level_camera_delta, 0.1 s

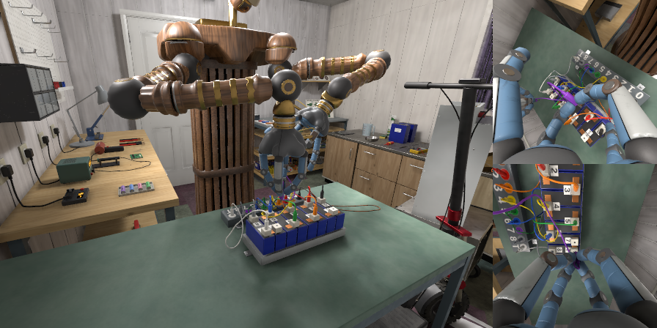R 103 295 637, 1 100 0, -30 1 -96, 6, tips 0 -10 179, 18 0 179, 0 15 179, -9 1 178. L 164 241 851, -61 77 -18, -28 1 96, 6, tips 0 13 161, 115 0 177, 0 -13 161, -119 0 176. Base. Camera 529, 0 33 94, 100 -1 0

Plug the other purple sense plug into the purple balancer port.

R494521498499502502494t500514492i479499487m500478487r518499488 L452497500498500507494t500492494i500500500m500513491r500500500 B500500500
